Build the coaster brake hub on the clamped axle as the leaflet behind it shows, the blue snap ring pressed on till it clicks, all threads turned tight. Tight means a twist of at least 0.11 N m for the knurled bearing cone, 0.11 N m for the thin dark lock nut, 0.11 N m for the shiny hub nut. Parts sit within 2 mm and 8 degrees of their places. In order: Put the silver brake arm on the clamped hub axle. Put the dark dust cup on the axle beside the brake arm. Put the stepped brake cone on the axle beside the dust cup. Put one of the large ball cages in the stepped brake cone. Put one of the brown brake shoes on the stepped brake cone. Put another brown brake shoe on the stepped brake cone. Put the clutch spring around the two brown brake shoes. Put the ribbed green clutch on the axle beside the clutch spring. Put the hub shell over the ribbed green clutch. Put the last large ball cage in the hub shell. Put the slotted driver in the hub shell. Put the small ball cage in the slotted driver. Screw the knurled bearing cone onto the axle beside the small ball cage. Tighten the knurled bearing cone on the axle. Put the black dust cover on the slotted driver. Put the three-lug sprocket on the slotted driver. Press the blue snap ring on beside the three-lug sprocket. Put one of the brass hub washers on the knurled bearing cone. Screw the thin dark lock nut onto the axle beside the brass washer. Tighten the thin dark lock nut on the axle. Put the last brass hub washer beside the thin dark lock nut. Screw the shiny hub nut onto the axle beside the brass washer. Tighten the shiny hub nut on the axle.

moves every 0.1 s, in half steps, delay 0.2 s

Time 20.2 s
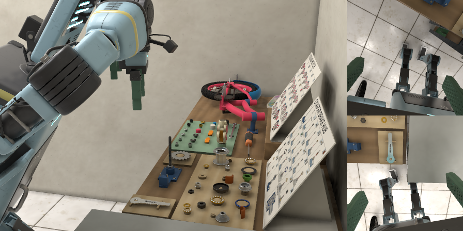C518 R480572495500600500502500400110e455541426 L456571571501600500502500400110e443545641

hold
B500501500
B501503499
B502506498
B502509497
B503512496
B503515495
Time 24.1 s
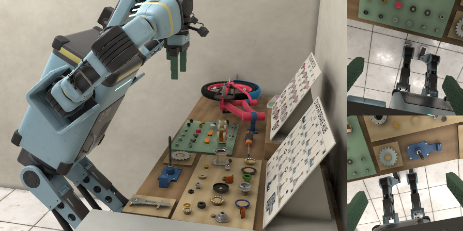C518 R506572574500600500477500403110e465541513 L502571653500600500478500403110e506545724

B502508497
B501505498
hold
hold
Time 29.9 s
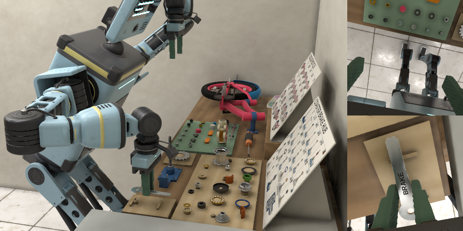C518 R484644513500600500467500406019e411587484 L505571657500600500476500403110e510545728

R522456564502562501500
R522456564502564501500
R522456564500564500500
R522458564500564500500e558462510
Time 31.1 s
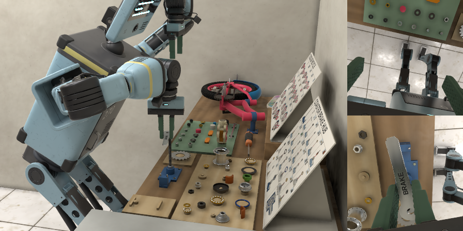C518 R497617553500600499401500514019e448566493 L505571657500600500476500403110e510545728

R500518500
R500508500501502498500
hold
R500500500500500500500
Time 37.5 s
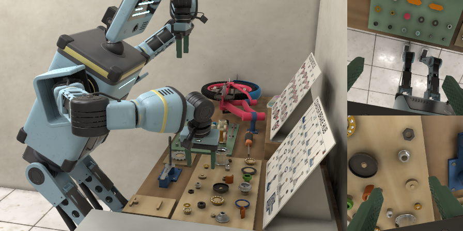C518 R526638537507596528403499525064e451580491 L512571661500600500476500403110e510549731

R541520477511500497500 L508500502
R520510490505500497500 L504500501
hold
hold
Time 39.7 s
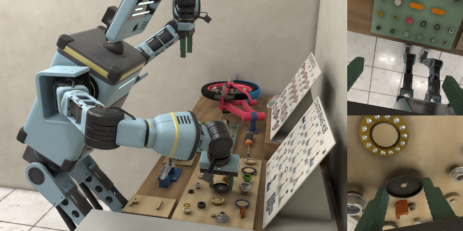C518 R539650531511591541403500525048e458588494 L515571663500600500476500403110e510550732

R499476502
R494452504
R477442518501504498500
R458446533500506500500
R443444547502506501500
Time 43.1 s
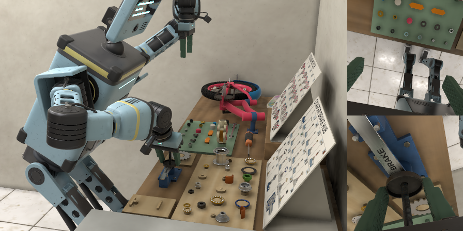C518 R499645563518591538409500542048e436584486 L515571663500600500476500403110e510550732

R500500500
R500500500500500500511
hold
hold
hold
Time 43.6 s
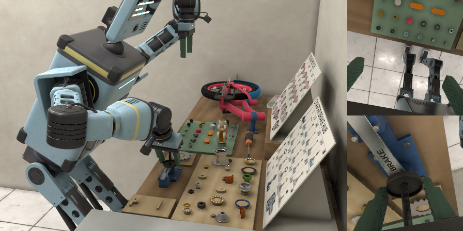C518 R499645563518591538409500542056e436585486 L515571663500600500476500403110e510550732

R500496500
R500476500
R502452501
R502426501
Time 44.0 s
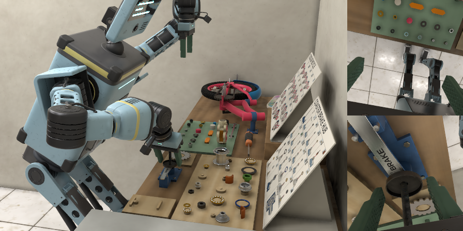C518 R499643563518591538409500542059e436584486 L515571663500600500476500403110e510550732

R501408498
R506412487502502501500e492468504
R515430473501506503495
R526462452499520502500
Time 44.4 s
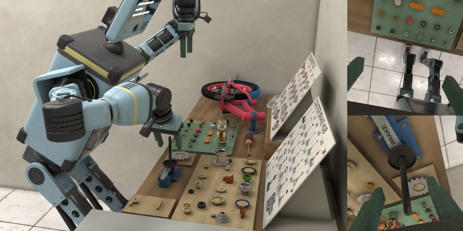C518 R499628562518591538409501542059e435580486 L515571663500600500476500403110e510550732

R537494430500534500497
R546516416500538500500
R548528408500538500496
R549532406500540500500
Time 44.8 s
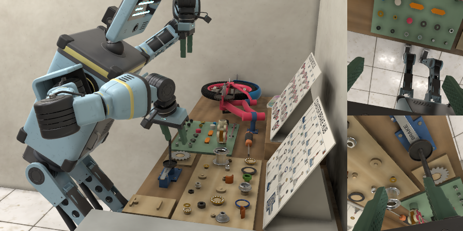C518 R506622550524590535418500557051e431578486 L515571663500600500476500403110e510550732

R549532406498540499496
R549530406498540499500
R549530406498540499496e501504503
R547532406500538500500e506502500
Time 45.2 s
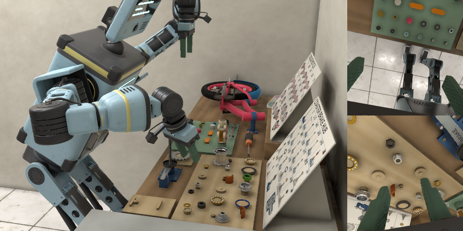C518 R516628530533591527438499578043e427581485 L515571663500600500476500403110e510550732

R547530406498538499496e513502500
R547532406498540499500e521502500
R546530408498540499497
R542526415498536499500
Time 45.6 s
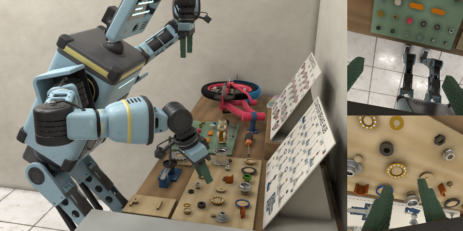C518 R527635510539591516463499593035e429582485 L515571663500600500476500403110e510550732

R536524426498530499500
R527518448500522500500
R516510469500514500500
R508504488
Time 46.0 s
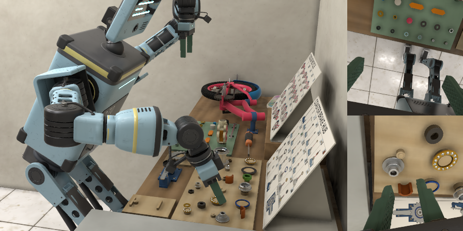C518 R535640493541591506487500599032e435583486 L515571663500600500476500403110e510550732

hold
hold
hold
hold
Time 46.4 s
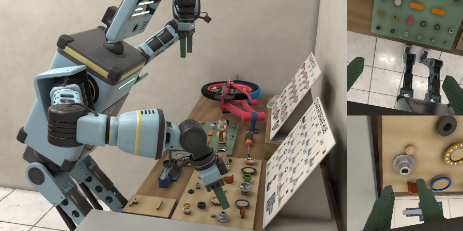C518 R537641491542591504491499600032e437584486 L515571663500600500476500403110e510550732

hold
R511512512499490497496
R519524525499478497493
R522528528500476500500
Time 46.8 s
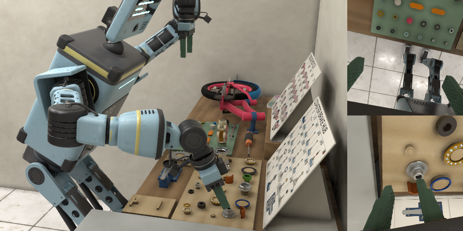C518 R537641491542591504490500600032e437584486 L515571663500600500476500403110e510550732

R517526524500480500500
R510522514500488500500
R504516506
R502508501
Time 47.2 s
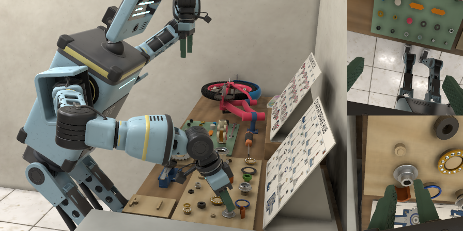C518 R541647496541591511474500597025e441585487 L515571663500600500476500403110e510550732

R500504500
hold
R498500499500500500475
hold
R500500500
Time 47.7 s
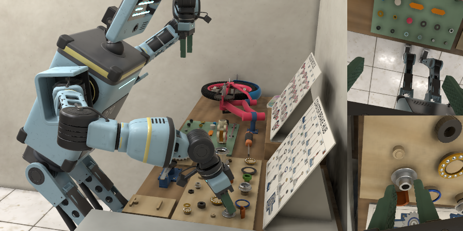C518 R541649496541591511474500596025e442586488 L515571663500600500476500403110e510550732

hold
hold
hold
R499478502
R498456506
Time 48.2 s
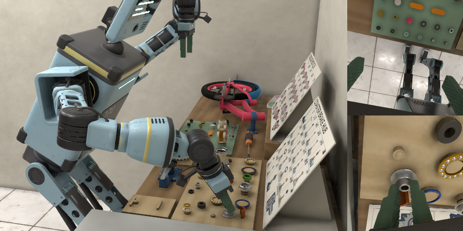C518 R541649496541591511474500596015e442586488 L515571663500600500476500403110e510550732

R487452521500492500500e489478496
R475460540500484500500
R462462561500476500500
R452460577500472500500
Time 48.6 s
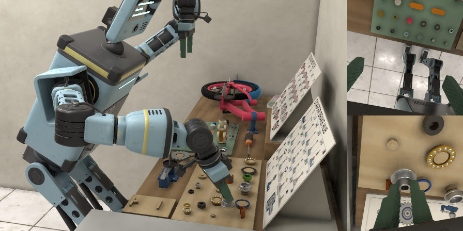C518 R538640501540591513468500595015e439583487 L515571663500600500476500403110e510550732

R448458584502470501500
R447458586502468501500
R447458586502468501500
R447460586502468501500
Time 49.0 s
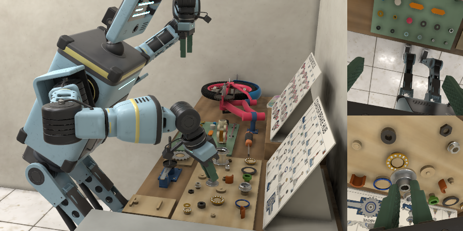C518 R529632516537590520451500587015e434582486 L515571663500600500476500403110e510550732

R447460586500468500500
R447460586500468500500e494484500
R445460585501468503500e501480503
R447458586502468501500e509480505
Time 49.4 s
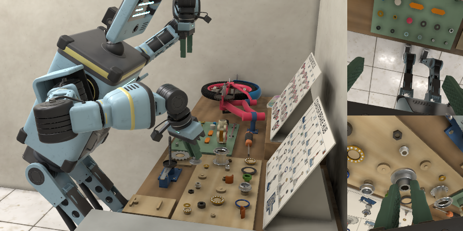C518 R517624534532590528432501574015e430580485 L515571663500600500476500403110e510550732

R445460585500468500500
R447458582500468500500
R453466573501472503500
R462476559501476503500
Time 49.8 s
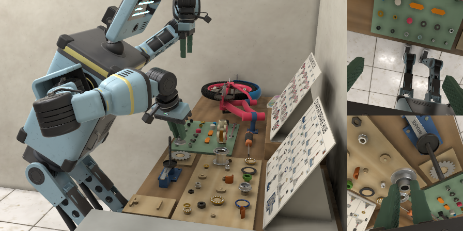C518 R506615552525591534417501556015e431576486 L515571663500600500476500403110e510550732

R478498535502484501500
R491518514500492500500
R499518504500496500500
hold
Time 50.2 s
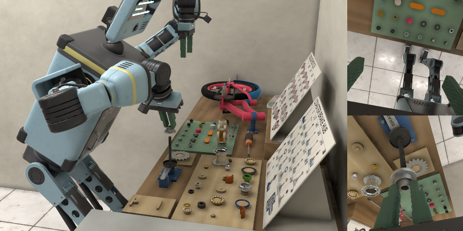C518 R499612562518591538410500543015e435574487 L515571663500600500476500403110e510550732

R500500500
hold
hold
R501510498502500501500
R501520498
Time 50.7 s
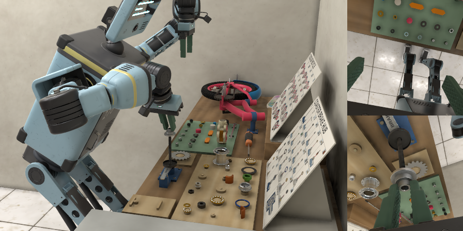C518 R499614562518591538409501542015e435575487 L515571663500600500476500403110e510550732

R498536499
R498548499e496510499
R500566500e497516497
R500580500e503522499
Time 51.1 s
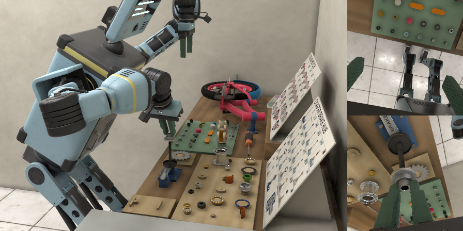C518 R499620562518590539409500542015e434577486 L515571663500600500476500403110e510550732

R500580500
R500570500
R498550499
R498528499
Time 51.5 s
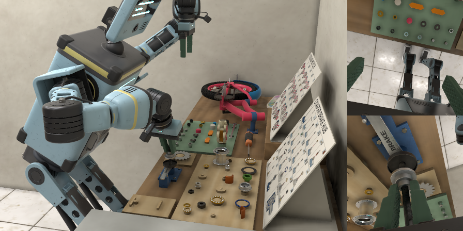C518 R499638562518590539409500542015e435582486 L515571663500600500476500403110e510550732

R500512500
hold
hold
hold
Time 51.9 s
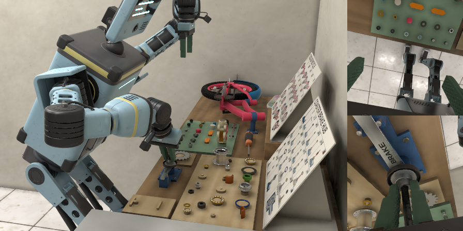C518 R499641562518590539409500542015e435584486 L515571663500600500476500403110e510550732

R500500500500500500500
hold
hold
hold
R500500500500500500511
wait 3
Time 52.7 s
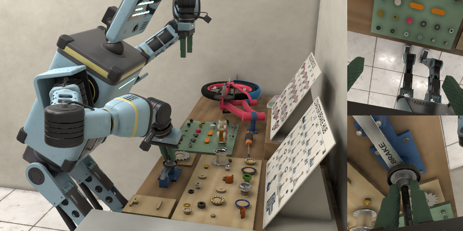C518 R499641562518590539409500542022e435584486 L515571663500600500476500403110e510550732

R500492500
R500470500
R500444500
R500418500499500502500
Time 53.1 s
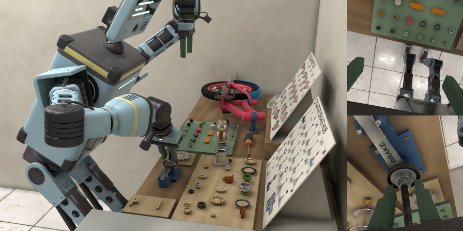C518 R499639562518590539409500542026e434583486 L515571663500600500476500403110e510550732

R504404499
R514408502e513464506
R529428507500500500504e528464511
R553462513e548474515
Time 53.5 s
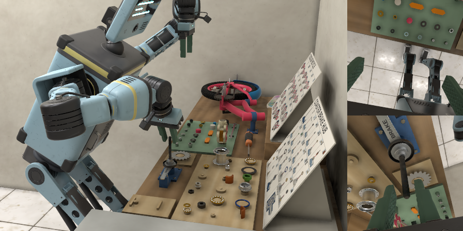C518 R500620562518591539409500542026e435577487 L515571663500600500476500403110e510550732

R572496517500500500504e565488521
R588522522e576496526
R596534522500500500504e580500532
R600538523
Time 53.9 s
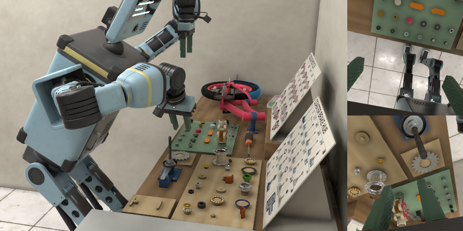C518 R511616565517590539409500542034e444573490 L515571663500600500476500403110e510550732

R600538523500500500505
R600538523
R600538523499502497504
R598538523e572514557
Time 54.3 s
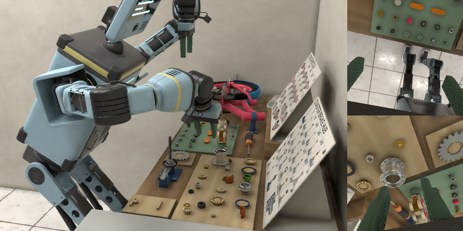C518 R532624570516591539409499541043e462574498 L515571663500600500476500403110e510550732

R598538521501500498504e570516562
R600538522501500498500
R598538521499500497504
R588540520
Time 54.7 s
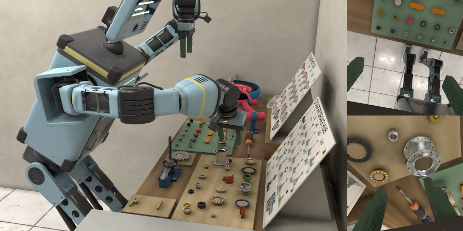C518 R554632575517591539409499542051e478578510 L515570663500600500476500403110e510550732

R570544516
R541548509
R518542502
hold
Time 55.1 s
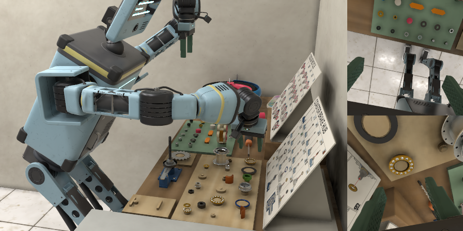C518 R571642580517591539409499541055e491586527 L515571663500600500476500403110e510550732

R501506498
R500500500
hold
R497506501500500500495
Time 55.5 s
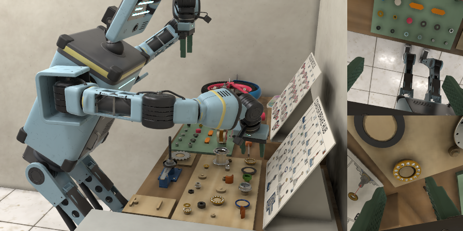C518 R571644580518591539409500542055e491588528 L515571663500600500476500403110e510550732

R494520504
R492530506
R494528504
R497518501
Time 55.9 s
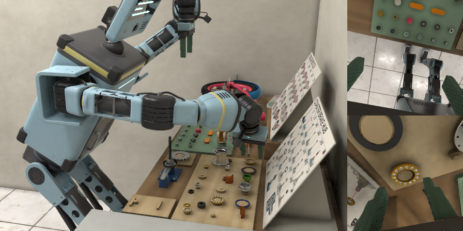C518 R571647580517591539409500542050e491589527 L515571663500600500476500403110e510550732

R497510501
hold
R500500500
R502500501500500500460
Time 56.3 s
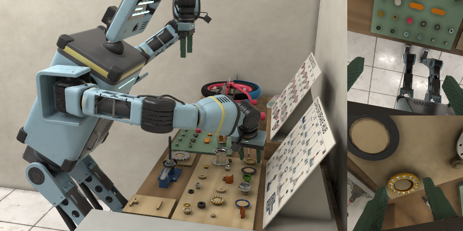C518 R570651581517591539409500542050e491591527 L515571663500600500476500403110e510550732

R502500501500500500460
R500500500500500500460
R498498499500500500490
R500498500500500500490
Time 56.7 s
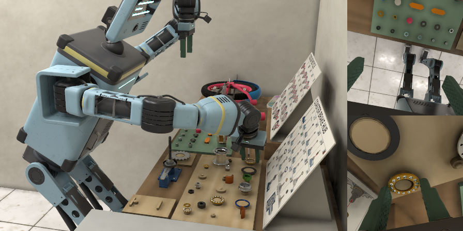C518 R570651581518591539409500542040e491591527 L515571663500600500476500403110e510550732

R500500500500500500490
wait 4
R500472500
R496444499
R480434496
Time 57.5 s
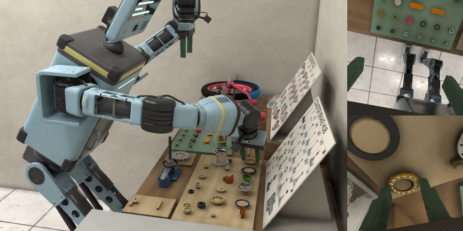C518 R570650581518591539409500542040e491590527 L515571663500600500476500403110e510550732

R459444491
R432452482
R409460477e438464424
R397462475e430466423
